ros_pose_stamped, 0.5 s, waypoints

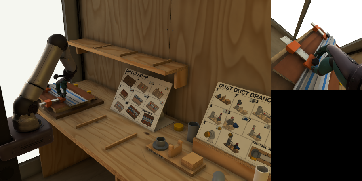R 434 381 103, 0 0 -100, -12 99 0, 37, tips 15 21 124, 24 73 125, 6 73 125, -10 40 64, -22 39 59. Base. Camera -333 -1229 811, 62 69 -37, 74 -67 -1
pose: {position: {x: 0.4340, y: 0.3809, z: 0.1028}, orientation: {x: -0.060, y: 0.998, z: 0.002, w: 0.000}}
gripper: {position: 0.0373}
thumb: {thumb_x: 0.0149, thumb_y: 0.0207, thumb_z: 0.1241}
index: {index_x: 0.0235, index_y: 0.0730, index_z: 0.1253}
middle: {middle_x: 0.0063, middle_y: 0.0731, middle_z: 0.1254}
ring: {ring_x: -0.0101, ring_y: 0.0401, ring_z: 0.0637}
little: {little_x: -0.0216, little_y: 0.0391, little_z: 0.0591}
base: {forward: 0.0000, left: 0.0000, turn_left: 0.000}

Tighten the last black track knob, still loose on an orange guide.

pose: {position: {x: 0.4364, y: 0.3819, z: 0.1008}, orientation: {x: -0.061, y: 0.998, z: 0.001, w: -0.001}}
gripper: {position: 0.0285}
thumb: {thumb_x: 0.0149, thumb_y: 0.0247, thumb_z: 0.1241}
index: {index_x: 0.0235, index_y: 0.0680, index_z: 0.1253}
middle: {middle_x: 0.0063, middle_y: 0.0681, middle_z: 0.1254}
ring: {ring_x: -0.0100, ring_y: 0.0401, ring_z: 0.0660}
little: {little_x: -0.0215, little_y: 0.0391, little_z: 0.0598}
base: {forward: 0.0000, left: -0.0002, turn_left: 0.000}
